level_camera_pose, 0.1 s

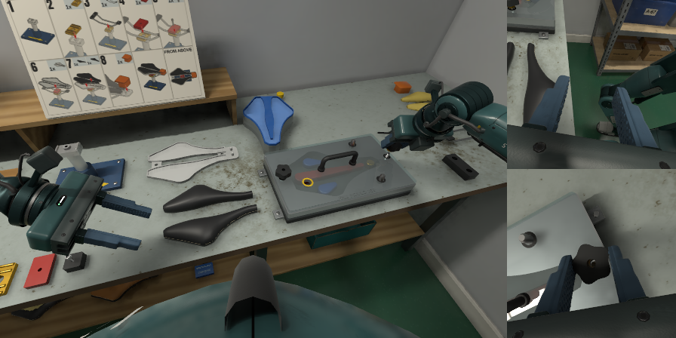R 364 413 475, -1 87 50, 100 1 0, 36. L -187 350 199, 88 48 -1, -1 0 -100, 46. Base. Head 0 47. Camera 1332, 0 73 68, 100 0 0
R591603369499587550600501500036 L453588300588548499499500400046 B500500500 E500500

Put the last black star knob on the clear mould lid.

R591604369499587550600501500026
